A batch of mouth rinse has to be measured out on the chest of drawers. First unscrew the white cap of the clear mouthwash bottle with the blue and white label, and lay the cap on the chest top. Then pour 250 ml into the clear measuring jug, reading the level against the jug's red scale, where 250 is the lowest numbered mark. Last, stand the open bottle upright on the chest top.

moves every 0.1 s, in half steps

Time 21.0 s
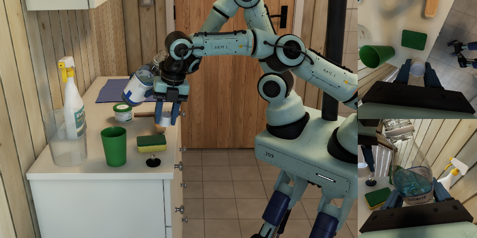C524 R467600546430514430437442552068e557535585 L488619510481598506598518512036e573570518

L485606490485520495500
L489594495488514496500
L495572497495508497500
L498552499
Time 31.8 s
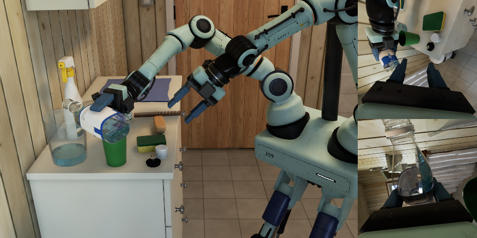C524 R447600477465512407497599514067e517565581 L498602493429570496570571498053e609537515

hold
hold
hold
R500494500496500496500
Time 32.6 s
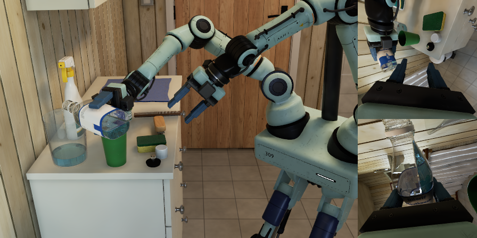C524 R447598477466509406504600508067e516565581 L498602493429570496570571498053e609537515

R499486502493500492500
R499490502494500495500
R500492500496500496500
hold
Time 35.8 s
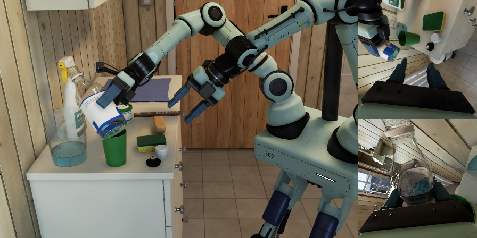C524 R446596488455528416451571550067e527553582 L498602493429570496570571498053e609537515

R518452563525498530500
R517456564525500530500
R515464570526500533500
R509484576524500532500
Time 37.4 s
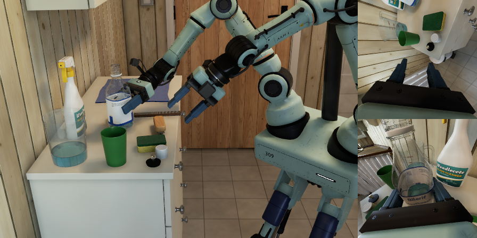C524 R448619543436533430426502568067e537546592 L498602494429570496570571498053e609537515

R500544504
R503526499
R501514498
hold
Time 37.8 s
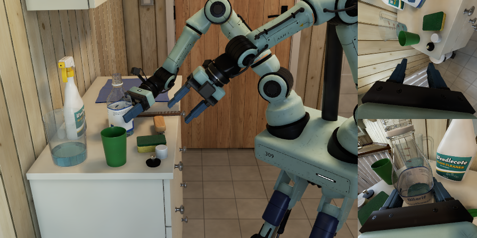C524 R448625544436532430426501568067e534550594 L498602493428570496570572498053e609537515

hold
L500500500
R500504500500500500500
hold
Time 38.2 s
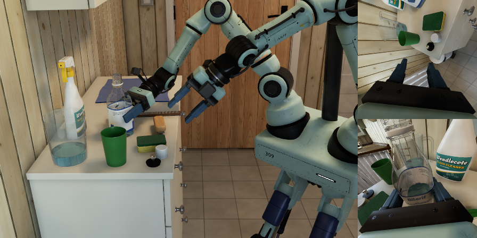C524 R448625544436532430426501568067e534550594 L498602493428570496570572498053e609537515

hold
R500504500500500500527
hold
hold
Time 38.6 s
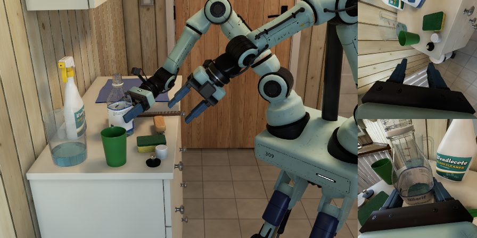C524 R448625544436532430426501568067e534550594 L498602493428570496570572498053e609537515

hold
hold
hold
hold
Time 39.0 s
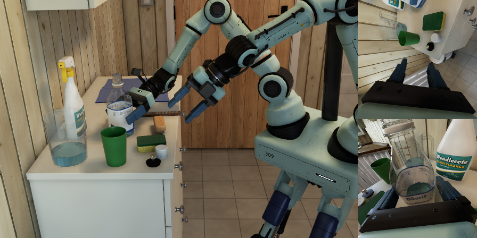C524 R448626544436532430426501568094e533550595 L498602493429570496570571498053e609537515

R505496507
R513492515
R527486531
R540480542
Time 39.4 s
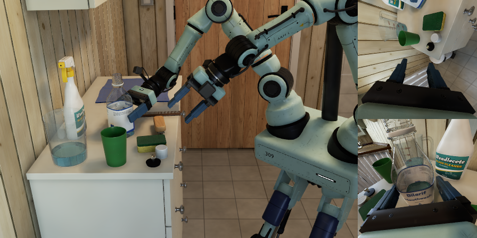C524 R450624546436532430426501568094e535548594 L498602493429570496570571498053e609537515

R550472556
R558466562
R562458569
R562450569
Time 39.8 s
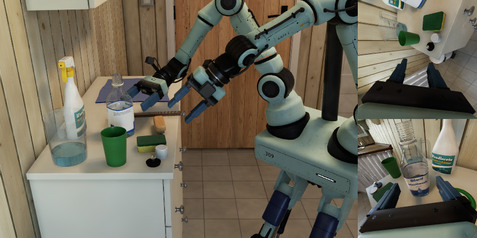C524 R461618558436532430427501568094e545541592 L498602493429570496570571498053e609537515

R558446562
R551448554
R538460541
R524474528
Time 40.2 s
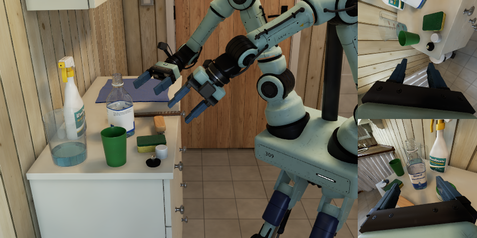C524 R470609568436532430427501568094e555536587 L498602493428570496570571498053e609537515

R512486512
R504494504
hold
hold
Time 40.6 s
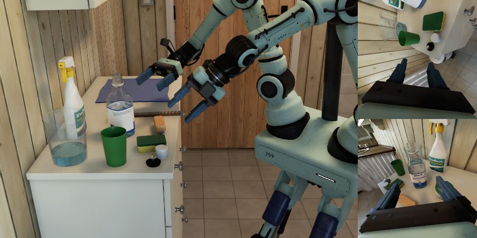C524 R472607570436532430426501568094e556535586 L498602493428570496570571498053e609537515

hold
hold
hold
hold
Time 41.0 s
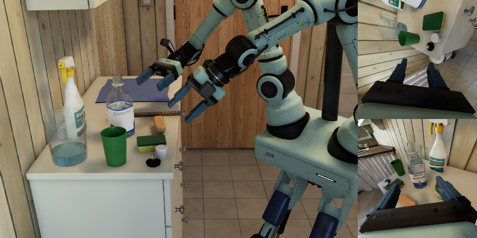C524 R472607570436532430426501568094e556535586 L498602493428570496570571498053e609537515

hold
hold
hold
hold
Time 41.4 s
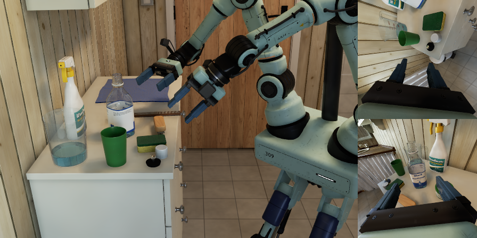C524 R472607570436532430426501568094e556535586 L498602493428570496570571498053e609537515

hold
hold
hold
hold
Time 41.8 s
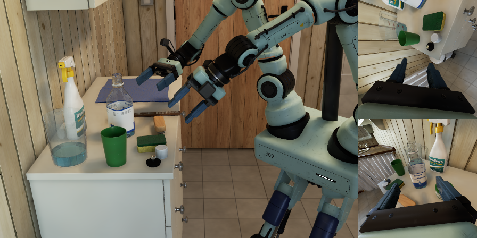C524 R472607570436532430426501568094e556535586 L498602493428570496570571498053e609537515

done
